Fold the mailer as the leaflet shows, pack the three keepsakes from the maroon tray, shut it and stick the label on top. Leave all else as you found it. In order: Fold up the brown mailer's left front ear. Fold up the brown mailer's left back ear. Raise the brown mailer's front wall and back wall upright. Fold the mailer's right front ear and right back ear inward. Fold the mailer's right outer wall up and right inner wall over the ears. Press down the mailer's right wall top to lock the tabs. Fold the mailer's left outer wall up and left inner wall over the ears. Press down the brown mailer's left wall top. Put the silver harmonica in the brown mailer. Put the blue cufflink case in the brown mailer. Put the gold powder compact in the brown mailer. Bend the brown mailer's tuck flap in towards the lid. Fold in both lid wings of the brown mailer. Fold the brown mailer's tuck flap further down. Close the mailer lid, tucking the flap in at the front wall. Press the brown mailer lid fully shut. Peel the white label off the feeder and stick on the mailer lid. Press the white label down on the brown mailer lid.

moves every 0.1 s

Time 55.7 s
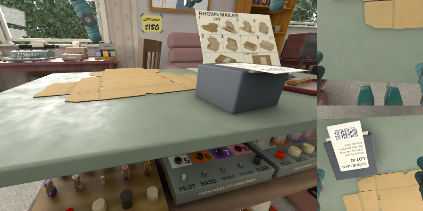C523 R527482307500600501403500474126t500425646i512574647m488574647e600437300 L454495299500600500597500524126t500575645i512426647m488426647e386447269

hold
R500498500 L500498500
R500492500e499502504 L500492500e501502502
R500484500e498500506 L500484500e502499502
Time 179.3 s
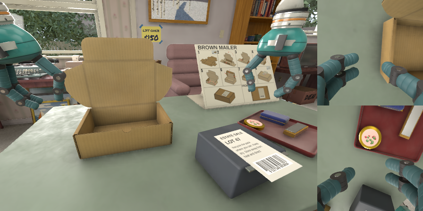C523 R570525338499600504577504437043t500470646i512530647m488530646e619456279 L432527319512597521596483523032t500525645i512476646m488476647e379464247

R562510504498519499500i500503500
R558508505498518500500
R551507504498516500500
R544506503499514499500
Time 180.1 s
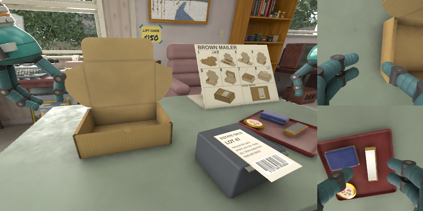C523 R610531341499600500544500410048t500467646i512532647m488532646e625455270 L432527319512597521596483523032t500525645i512476646m488476647e379464248

hold
hold
R500500500
hold
L501500499
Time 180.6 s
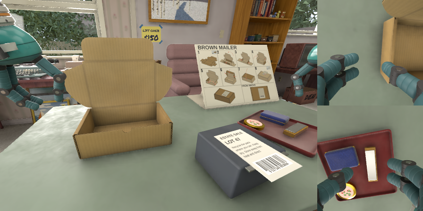C523 R610531341500600500544500410048t500467646i512532647m488532646e625455269 L432527319512597521596483523032t500525645i512476646m488476647e379464248

hold
hold
hold
R495509496t500503499i500498499m500499500
R489518493500499500500t500508498i500494499m500495499
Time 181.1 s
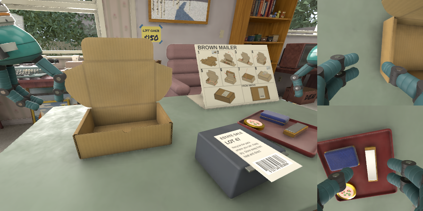C523 R609533340500600500544500410047t500467645i512532647m488532646e625455269 L432527319512597521596483523032t500525645i512476646m488476647e379464248

R486523491500498500500t500503500i500498500m500498500
R484526490500498500500t500508498i500493499m500493499
R485528491500498500500t500498501i500500501m500500501
R488528493500498500500
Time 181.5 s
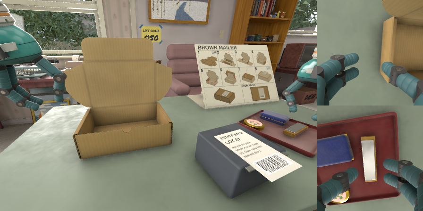C523 R603542337500600500546500411036t500474644i512527646m488527646e625458270 L432527319512597521596483523032t500525645i512476646m488476647e379464248

R491525494
R495522496i500501500
R498517498500499500500e497506506
R500513499e497502505
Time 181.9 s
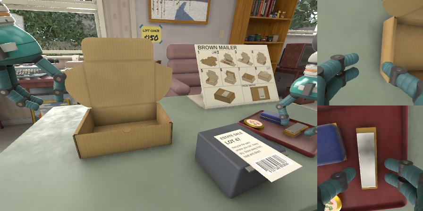C523 R600554334500600500548500412041t500470645i512529647m488529647e624462272 L432528319512597521596483523032t500525645i512476646m488476647e379464247

R500507500e498503504
hold
hold
R500499500t500504500i500495500m500495500
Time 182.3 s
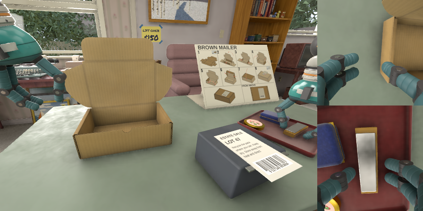C523 R600555335500600500548500412041t500470645i512529647m488529647e624462273 L432527319512597521596483523032t500525645i512476646m488476647e379464248

Rt500505500
Rt500505500i500495500m500494500
Rt500505500i500495500m500494500
Rt500505500i500495500m500494500
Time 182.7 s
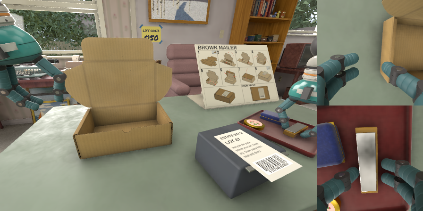C523 R600555335500600500548500412030t500476645i512523647m488522647e624462273 L432527319512597521596483523032t500525645i512476646m488476647e379464248

Rt500505500i500495500m500494500
Rt500505500i500495500m500494500
Rt500499500i500494500m500499500
Rt500507498i500495498m500494498
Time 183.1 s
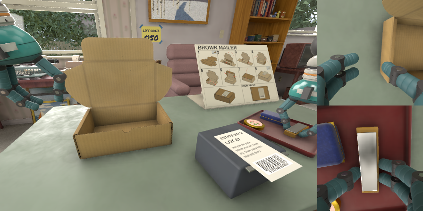C523 R600555335500600500548500412023t500479646i512519647m488519647e624462273 L432527319512597521596483523032t500525645i512476646m488476647e379464248

Rt500515494i500490496m500489495
R500499500t500521491i500487494m500485494
R500492500
R500483501t500520492i500486495m500485495
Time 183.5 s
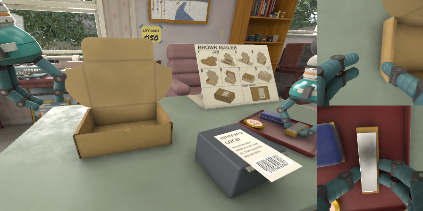C523 R600554334500600500548500412021t500480645i512518646m488518646e624461272 L432528319512597521596483523032t500525645i512476646m488476647e379464247

R500478501
R500476500
R499474500
R499476500
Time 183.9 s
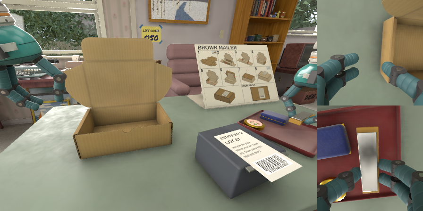C523 R600544335500600500548500412020t500481645i512518647m488518647e625457270 L432527319512597521596483523032t500525645i512476646m488476647e379464248

R500486500
hold
hold
R486493501500507500500
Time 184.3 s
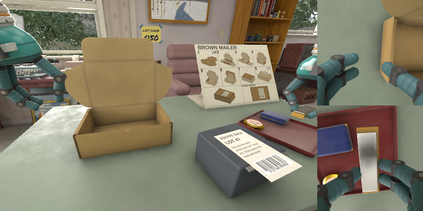C523 R600540335500600500548500412020t500481645i512518647m488518647e625456269 L432528319512597521596483523032t500525645i512476646m488476647e379464248

R470486502500514500500
R458485503500519500500
R450486503500524500500
R443488504500529500500
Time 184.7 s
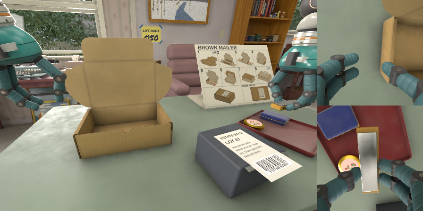C523 R585535335500600500527500404020t500481645i512518647m488518647e622457274 L432527319512597521596483523032t500525645i512476646m488476647e379464248

R438491504500533500500e478508529
R435495504500536499500e473509532
R434498504501537499500e468511533
R433500503500538500500
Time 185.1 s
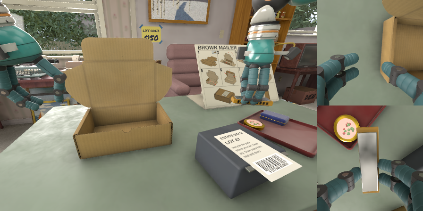C523 R554531337500600500470500405020t500481645i512518647m488518647e610462288 L432528319512597521596483523032t500525645i512476646m488476647e379465248

R434499503500539501500
R435501503501539500500
R434500504501538500500
R434500504500535500500
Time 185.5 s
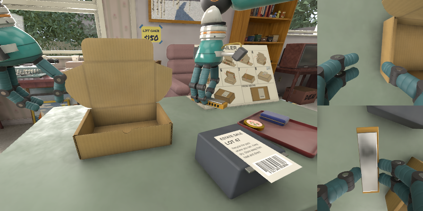C523 R525531338500600500423500437020t500481645i512518647m488518647e590467301 L432528319512597521596483523032t500525645i512476646m488476647e379465247

R433501503500532500500e443505521
R434502503500526500500
R437504503501519500500
R441507502501511500500
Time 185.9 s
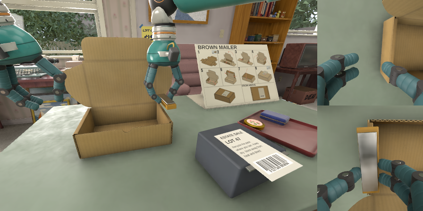C523 R496531339500600500404500472020t500481645i512518647m488518647e564469308 L432527319512597521596483523032t500525645i512476646m488476647e379464248

R446513500500506500500
R456519499
R467524499
R479529498 L500500500
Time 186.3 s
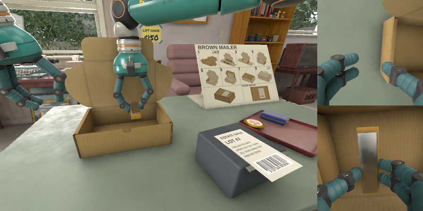C523 R476539339500600499403500477020t500481645i512518647m488518647e543475307 L432527319512597521596483523032t500525645i512476646m488476647e379464248

R488532498
R494530499
R498524499
R500518500
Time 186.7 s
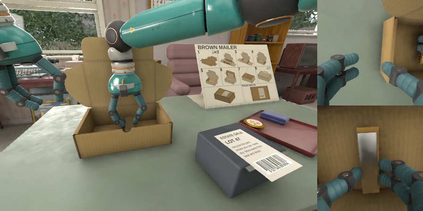C523 R472552338500600500403500477020t500481645i512518647m488518647e538482305 L432527319512597521596483523032t500525645i512476646m488476647e379464248

R500512500t500514495i500489496m500488496
R500506500t500505499i500496499m500496499
Rt500499500i500501500m500501500
Rt500498500i500502500m500502500
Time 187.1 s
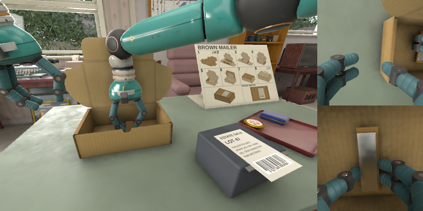C523 R472555339500600500403500477023t500479646i512519647m488519647e538483305 L432527319512597521596483523032t500525645i512476646m488476647e379464248

Rt500498499i500504500m500504500
Rt500497500i500504500m500504500
Rt500496500i500504500m500505500
Rt500498500m500503500
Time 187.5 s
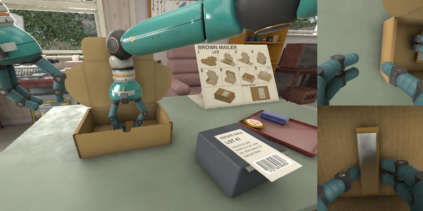C523 R472556338500600500403500477029t500476645i512523647m488522647e538484305 L432527319512597521596483523032t500525645i512476646m488476647e379464248

Rt500499500
hold
R501497500t500498500i500502500m500502500
R502485500
R503472501t500497500i500503500m500503500
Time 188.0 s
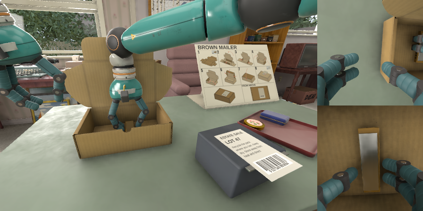C523 R473553338500600500403500477035t500473645i512525647m488526647e539482305 L432527319512597521596483523032t500525645i512476646m488476647e379464248

R509469501500499500500
R517472502500498500500t500496500i500504500m500504500
R526474503500498500500
R534475503500497500500t500496500i500504500m500503500
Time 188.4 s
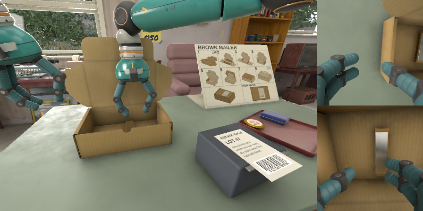C523 R480540339500600500403500475043t500470645i512529647m488529647e548475308 L432527319512597521596483523032t500525645i512476646m488476647e379464248

R543480503500496500500m500502500
R551484504499496500500t500496500i500504500m500504500
R558490505499495500500
R564495506500494500500t500497500i500504500m500504500
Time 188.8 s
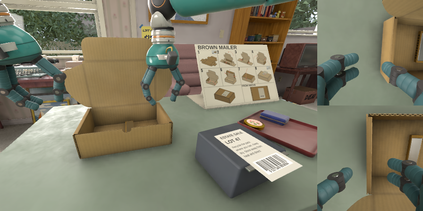C523 R502533341499600500405500468050t500466645i512533647m488533647e570470308 L432527319512597521596483523032t500525645i512476646m488476647e379464247

R566499505500494500500t500497500
R567499505499494500500t500496500i500504500m500504500
R567499506499494499500
R567498506500495499500t500496500i500504500m500504500
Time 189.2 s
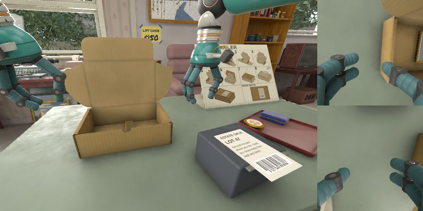C523 R532532344500600500409500459058t500462645i512537647m488537647e593467300 L432527319512597521596483523032t500525645i512476646m488476647e379464247

R567498505500495500500e539488476
R567499505499494500500t500496500i500504500m500504500e535487475
R567499506499494500500
R566500505500494500500t500497500i500503500m500504500
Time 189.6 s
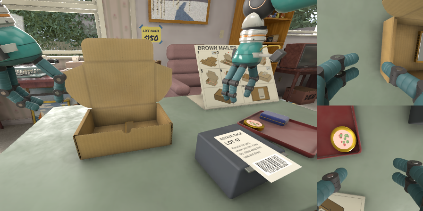C523 R561532346499600499412499452065t500458645i512541647m488540647e609463289 L432528319512597521596483523032t500525645i512476646m488476647e379465248

R565498505500494499500
R561499504500495499500i500502500
R554499504500495500500
R546499504500496500500
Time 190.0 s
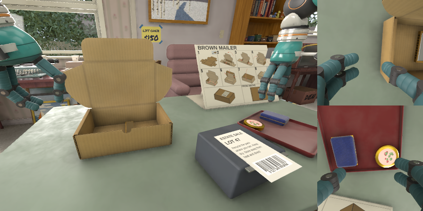C523 R588532349499600500417499445069t500456645i512543647m488543647e617460281 L432528319512597521596483523032t500525645i512476646m488476647e379465247

R541499504500496499500
R535499503500497499500
R521499501500498500500
hold
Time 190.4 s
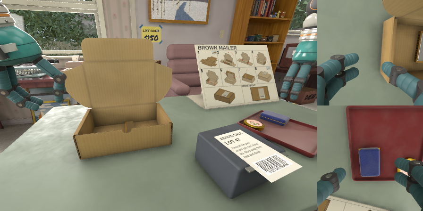C523 R603531350499600500419499441070t500456645i512543647m488543647e620460278 L432528319512597521596483523032t500525645i512476646m488476647e379465247

hold
hold
hold
hold
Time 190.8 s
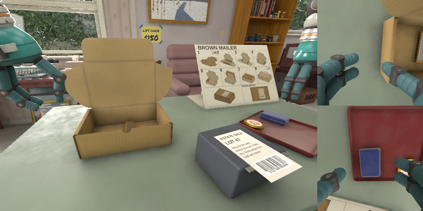C523 R603531350500600500419500441070t500456645i512543647m488543647e620460278 L432528319512597521596483523032t500525645i512476646m488476647e379465247

R497509503t500502500i500499500m500499500
R494518506t500507500i500495500m500495500
R493524508t500503500i500498500m500498500
R493526509t500510499i500492499m500492499
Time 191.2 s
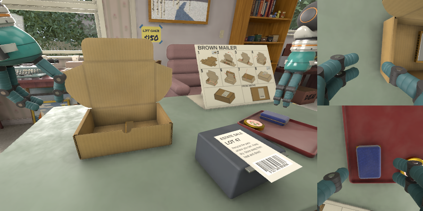C523 R600539353499600500419499441062t500461645i512540647m488540647e618464281 L432528319512597521596483523032t500525645i512476646m488476647e379465247

R493525508t500498500i500500499m500500499
R494521506i500501500m500501500
R497520503
R499520501
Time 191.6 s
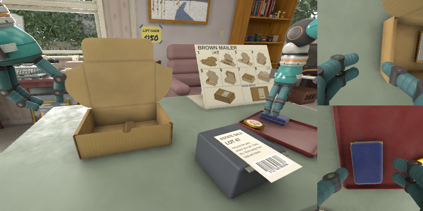C523 R598549355500600500419500441063t500459645i512540646m488540647e614469285 L432528319512597521596483523032t500525645i512476646m488476647e379465247

R500518499
R498514499e498503502
R497509498
R495506497
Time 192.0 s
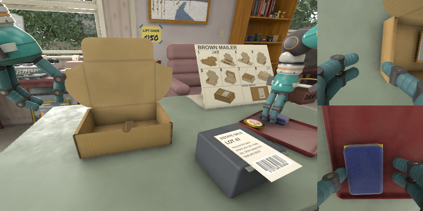C523 R597554354500600500419500441064t500458645i512540647m488540647e613471285 L432528319512597521596483523032t500525645i512476646m488476647e379464247

R497503497
Rt500501500
hold
Rt500501500i500496500m500496500
Rt500501500i500495500m500495500
Rt500501500i500495500m500495500
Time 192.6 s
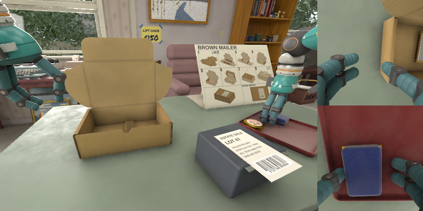C523 R597555354500600500419500441064t500457645i512538647m488538647e614471285 L432528319512597521596483523032t500525645i512476646m488476647e379464247

Rt500501500i500495500m500495500
Rt500501500i500495500m500495500
Ri500495500m500495500
Ri500495500m500495500
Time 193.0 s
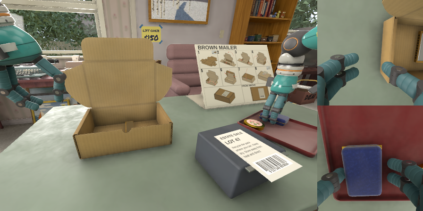C523 R597555354500600500419500441057t500457645i512532647m488532647e614471285 L432528319512597521596483523032t500525645i512476646m488476647e379464247

Ri500495500m500495500
Ri500495500m500494500
Ri500495500m500494500
Ri500495500m500494500
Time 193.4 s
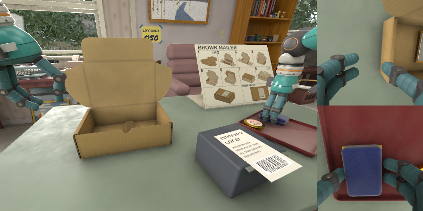C523 R597555354500600500419500441051t500457645i512526647m488525647e614471285 L432528319512597521596483523032t500525645i512476646m488476647e379464247

Ri500495500m500494500
Ri500495500m500494500
Ri500499500m500499499
Rt500509499i500495498m500494497
Rt500518498i500490497m500489496
R500499500t500523496i500486495m500485495
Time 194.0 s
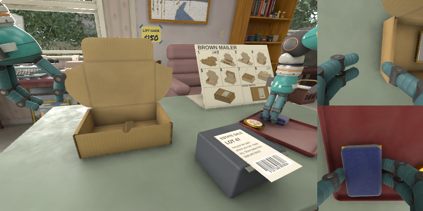C523 R597555354500600500419500441046t500459645i512522646m488522646e614471285 L432528319512597521596483523032t500525645i512476646m488476647e379464247

R500492500m500485495
R500483500i500485495m500484495
R500477500
R499476500
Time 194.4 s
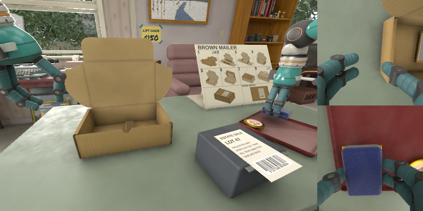C523 R597547354500600500419500441045t500459645i512522646m488522646e615468284 L432527319512597521596483523032t500525645i512476646m488476647e379464247

R500474501
R500476501
R500486500
R500495500
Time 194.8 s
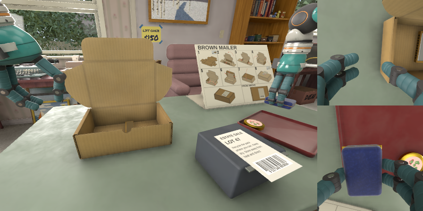C523 R597540354500600500419500441045t500459645i512522646m488522646e616465283 L432527319512597521596483523032t500525645i512476646m488476647e379464247

hold
hold
R485494498500496500500
R470488496500492500500
R459486494500489500500
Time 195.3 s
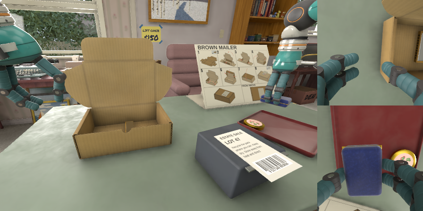C523 R590537353500600500423500436045t500459645i512522646m488522646e615464284 L432527319512597521596483523032t500525645i512476646m488476647e379464247

R452487493500487500500
R445488492500484500500
R439491490500481500500e483500516
R436494490499480501500e478501519
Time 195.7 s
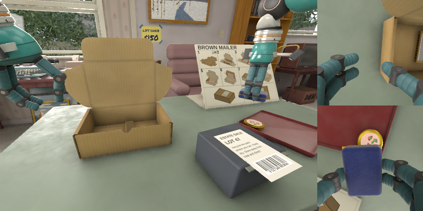C523 R570532350500600500437500422045t500459645i512522646m488522646e610463288 L432527319512597521596483523032t500525645i512476646m488476647e379464248

R435497490499479501500
R436499491500479501500
R436500490500479501500
R436500490500479500500
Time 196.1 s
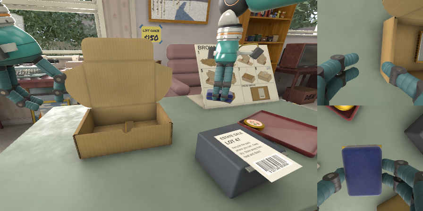C523 R538531344500600500469500405045t500459645i512522646m488522646e597466298 L432528319512597521596483523032t500525645i512476646m488476647e379464247

R435500490500479500500
R436500490500479501500
R437500490500479501500
R436500490500481501500e448502513
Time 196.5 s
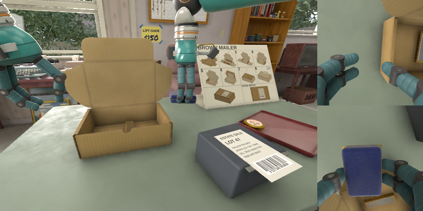C523 R510531339500600500502500400045t500459645i512522646m488521646e577470306 L432528319512597521596483523032t500525645i512476646m488476647e379464247

R435501490500484501500
R437502490500488500500
R437504490500492500500
R442506491501495501500
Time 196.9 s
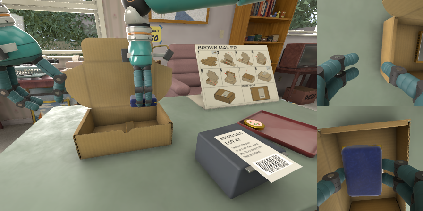C523 R481532335500600499521499402045t500459645i512522646m488521646e551471308 L432528319512597521596483523032t500525645i512476646m488476647e379464247

R449511491
R459519492
R468525494500500500500
R479528496
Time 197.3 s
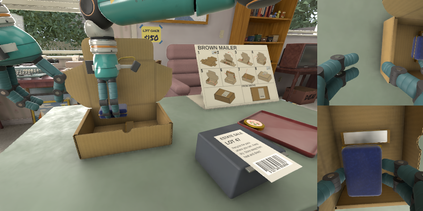C523 R462540331500600500523500403045t500459645i512522646m488521646e532476304 L432528319512597521596483523032t500525645i512476646m488476647e379464247

R487530497
R495528498
R499523499
R500517500
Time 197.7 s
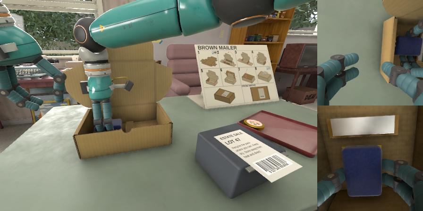C523 R459552330500600500523500403045t500459645i512522646m488521646e527482301 L432528319512597521596483523032t500525645i512476646m488476647e379464247

R500512500t500516498i500488497m500488497
R500506500t500505499i500496499m500496499
Rt500499500i500501500m500501500
Rt500498500i500502500m500502500
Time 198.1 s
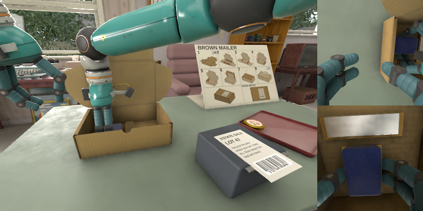C523 R458555330500600500523500403047t500458645i512522647m488522647e526484301 L432528319512597521596483523032t500525645i512476646m488476647e379464247

Rt500497500i500503500m500503500
Rt500496500i500504500m500504500
Rt500496500i500512500m500512500
R500500500
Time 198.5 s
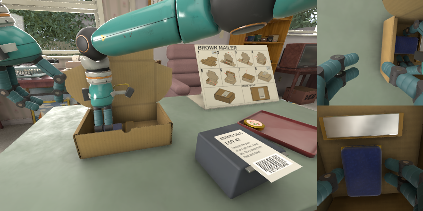C523 R458555330500600500523500403057t500454645i512529647m488528647e526484301 L432528319512597521596483523032t500525645i512476646m488476647e379464247

R500498500t500497501i500509500m500509500
R501486500
R502474501500499500500t500505500i500503500m500503500
R507470502500497500500t500505500
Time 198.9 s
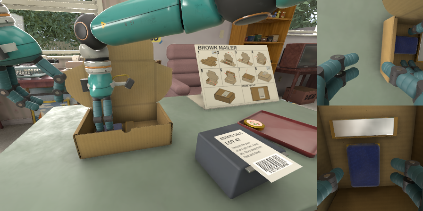C523 R459548331500600500524500403066t500454646i512537647m488537647e528481302 L432528319512597521596483523032t500525645i512476646m488476647e379464247

R514473503500496500500t500505500i500503500m500503500
R523474504500494500500t500501500i500501500m500501500
R530475505500492500500t500502500i500503500m500503500
R538480507499489500500i500502500
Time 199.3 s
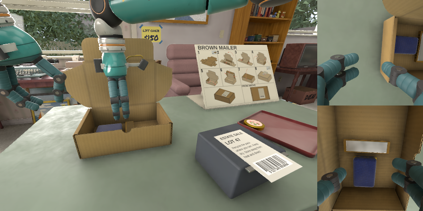C523 R469538332500600501533501405065t500457646i512539647m488539647e539474306 L432528319512597521596483523032t500525645i512476646m488476647e379465247

R544485508499487500500t500500499i500503500m500503500
R553490509500485500500
R557495510500484500500t500498500i500502500m500502500
R560498511499483499500
